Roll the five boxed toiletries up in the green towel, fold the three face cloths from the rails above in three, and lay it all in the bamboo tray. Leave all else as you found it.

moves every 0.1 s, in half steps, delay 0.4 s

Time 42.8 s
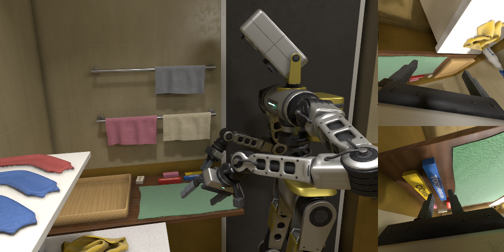C513 R513633568443582489518500402034e612608588 L503607447439570537422454458110e589556378

R494512499
R491518498
R489522498
R487524499
R487522499501500498500
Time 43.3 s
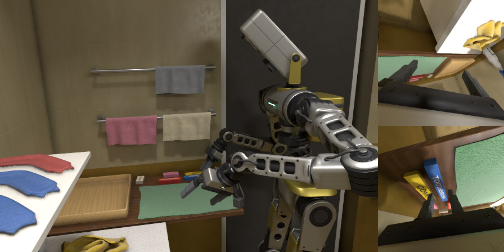C513 R512635569443582489518500402034e612608588 L503607447439570537422454458110e589556378

R489516498
R494512499
hold
hold
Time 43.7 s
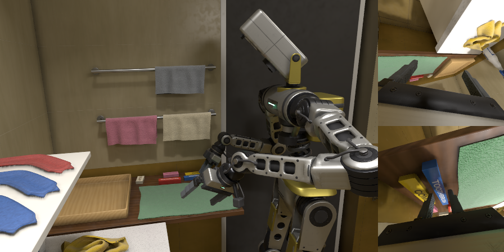C513 R510639568444582489518500402034e611608587 L503607447439570537422454458110e589556378

hold
R500500500500500500495
hold
R500500500500500500495
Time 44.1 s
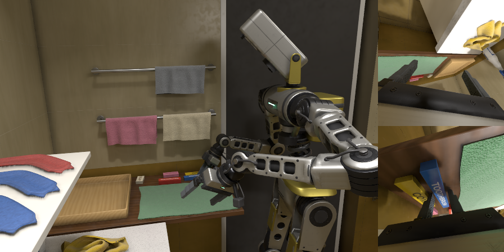C513 R509641568444582490518500402034e609609587 L503607447439570537422454458110e589556378

hold
R500500500500500500495
hold
R500500500500500500495
hold
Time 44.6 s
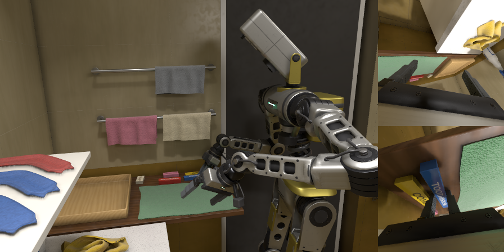C513 R509641568444582490518500402025e609609587 L503607447439570537422454458110e589556378

R500500500500500500495
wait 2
R500500500500500500504e504504483
Re505512462
Re504514448
Re503514444
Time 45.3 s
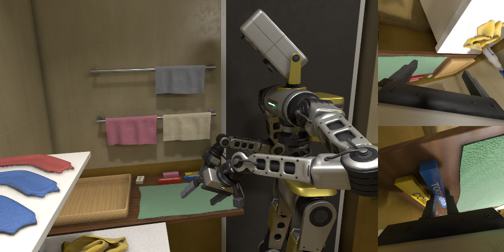C513 R509641568444582490518500402021e609609587 L503607447439570537422454458110e589556378

Re502510456
hold
hold
R503482495
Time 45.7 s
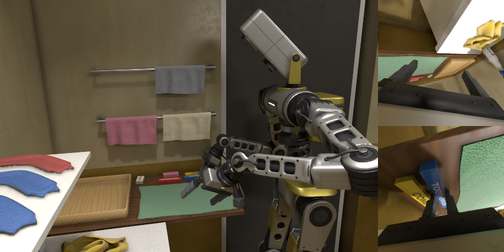C513 R509641568444582490518500402021e610611580 L503607446439570537422454458110e589556378

R505464486499500502500
R505462468499494502500
R502472450500484500500
R494480423500476500500
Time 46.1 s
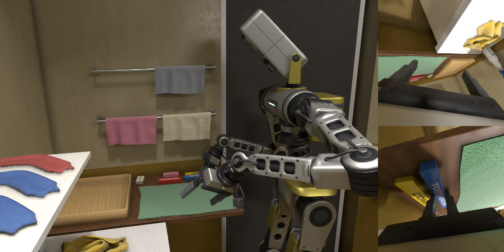C513 R509641568444582490518500402021e610612575 L503607447439570537422454458110e589556378

R487484404500472500500
R483490403500470500500
R481494412498468500500
R479498429498466500500
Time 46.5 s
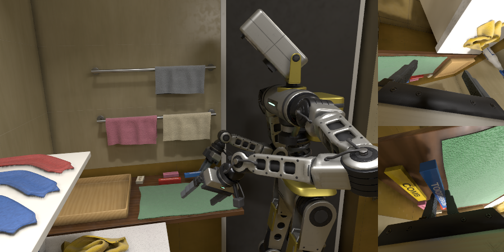C513 R509633557445582484528500404021e607613574 L503607447439570537422454458110e589556378

R479498445500466500500e452502499
R479500456500468500500
R479500456500468500500
R478500460500466500500
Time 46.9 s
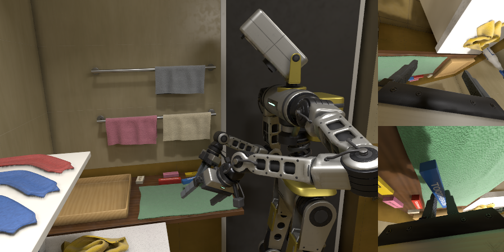C513 R505632539450582471550500413021e597614572 L503607447439570537422454458110e589556378

R477498462498466500500
R476498467498466500500
R477500471500468500500
R478500476500468500500
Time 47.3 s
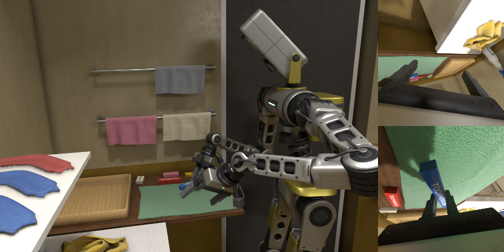C513 R501632530457582462567501426021e590614572 L503607447439570537422454458110e589556378

R476500479500466500500
R475498483500466500500
R477498489500468500500
R477502491500468500500
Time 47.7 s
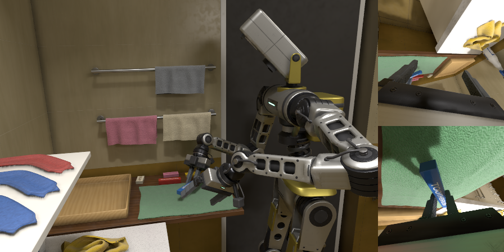C513 R495632523469582451585500447021e576612574 L503607447439570537422454458110e589556378

R478506493500466500500
R478508495500466500500
R478510495500468500500
R480512494500468500500
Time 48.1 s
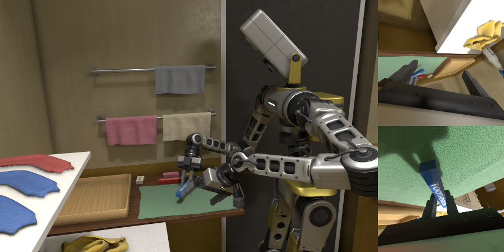C513 R491632520481582446594500467021e567609575 L503607447439570537422454458110e589556378

R480512494500468502500
R482512494500470502500
R485512495500474500500
R489508496500482500500
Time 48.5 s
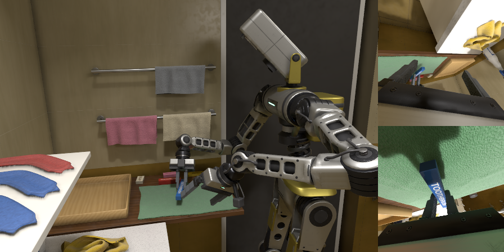C513 R486634519495582443600500491021e557604575 L503607447439570537422454458110e589556378

R492506500500488500500
hold
R498500500500498500500
hold
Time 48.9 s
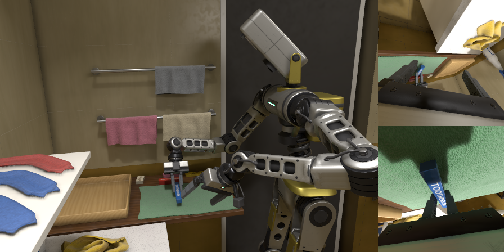C513 R482636518508582443599500513021e547598572 L503607447439570537422454458110e589556378

hold
R500504500
R502510500
R501512498
R501510498
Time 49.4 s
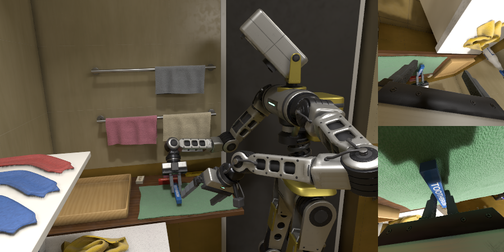C513 R482637518509582443599500516021e545597571 L503607447439570537422454458110e589556378

R502510500502500500500
R502510500
hold
hold
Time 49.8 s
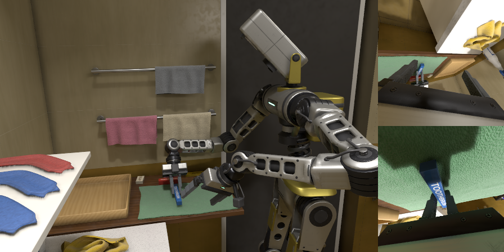C513 R482638518509582443599500516021e546597571 L503607447439570537422454458110e589556378

R500500500
hold
R500500500500498500513
hold
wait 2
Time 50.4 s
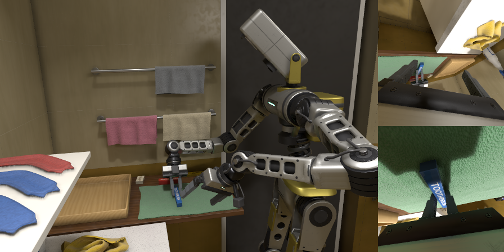C513 R482640518509582444599500516021e546597571 L503607447439570537422454458110e589556378

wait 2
R501480498
R501462496498502500503
R501464496498510500500
R501480498500518500503
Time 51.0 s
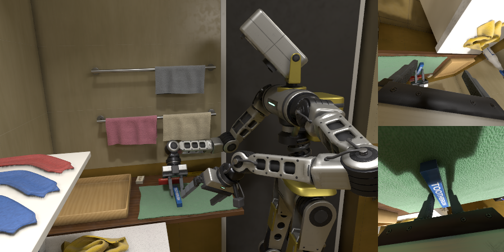C513 R482640518510582444599500517034e545597571 L503607447439570537422454458110e589556378

R507490503500526500500e530524503
R512492505500532500500
R520496506500534498500
R525498509500534500504
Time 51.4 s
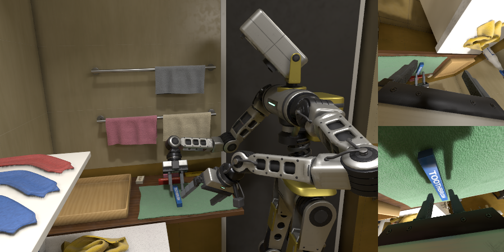C513 R482634517507582443599500512039e546597571 L503607447439570537422454458110e589556378

R529500510500532500500
R529500511500532500500
R531500511500532500500
R532500513500534500503
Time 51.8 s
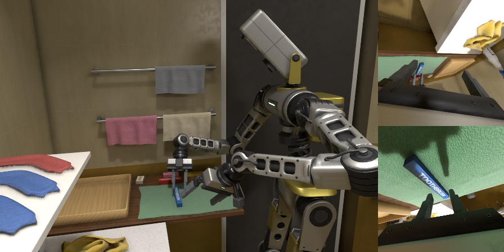C513 R486632518492582443599500486043e557604574 L503607447439570537422454458110e589556378

R530500513500534500500
R528500514500532498500
R526500516500532498500
R527500520500534500500
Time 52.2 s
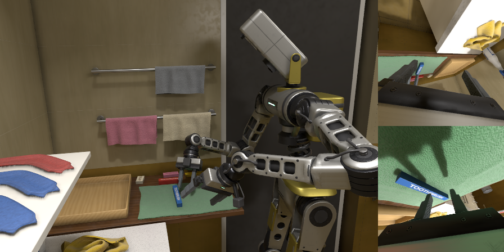C513 R492632520480582446594501465046e566609575 L503607447439570537422454458110e589556378

R528502524500534500500e559512490
R527502528500532500500
R528502532500532500500
R529502534500534500500
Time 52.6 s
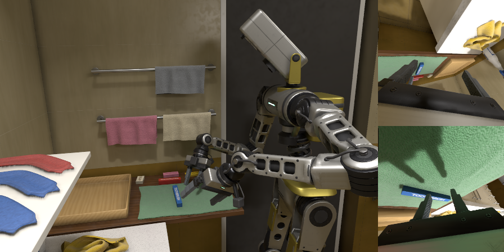C513 R498632524467582453582500443046e577612575 L503607447439570537422454458110e589556378

R528502539500534500500
R526502541500532500500
R523502546500532500500
R521502546500534500500
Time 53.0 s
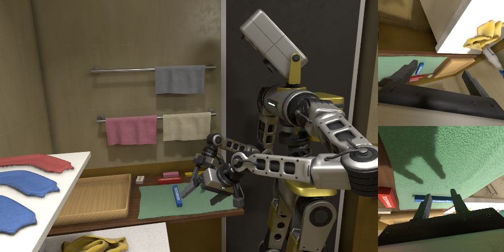C513 R504632530457582462566500425046e590614574 L503607447439570537422454458110e589556378

R518502549502534500500
R514502550502532500500
R510504559500530502500
R506506567499528502500
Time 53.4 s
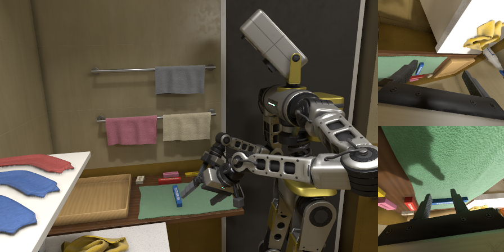C513 R510633541448582475542500409046e604613572 L503607447439570537422454458110e589556378

R503506580499526504500e528492504
R499508589499524504500e525492509
R497508589501522504500
R495508581501520504500
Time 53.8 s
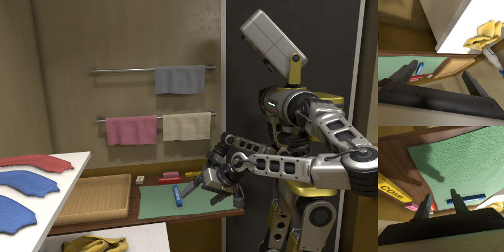C513 R513633551443581487523500403046e610612571 L503607447439570537422454458110e589556378

R497506564500516502500
R499504546500512502500
R497502523
hold
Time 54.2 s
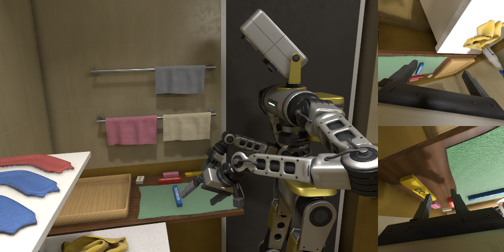C513 R512635569439579496506500400046e615611573 L503607447439570537422454458110e589556378

hold
hold
R499500502500500500503
R495504503500500500507
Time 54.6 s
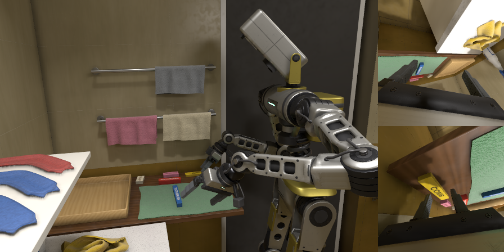C513 R512636577438579500499500400046e616610575 L503607447439570537422454458110e589556378

R491506506
R489508507
R489510507
R491514504
R490514502
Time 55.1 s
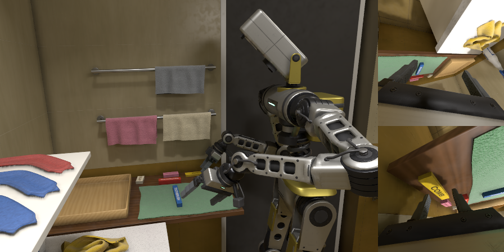C513 R511636578438579501499500400053e615610575 L503607447439570537422454458110e589556378

R492512500
R496510499
R498508499
hold
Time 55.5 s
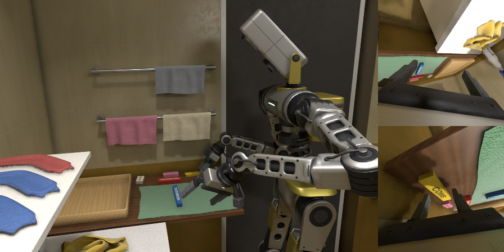C513 R509639579438579501499500400053e613611576 L503607447439570537422454458110e589556378

hold
hold
R500500500500498500495
hold
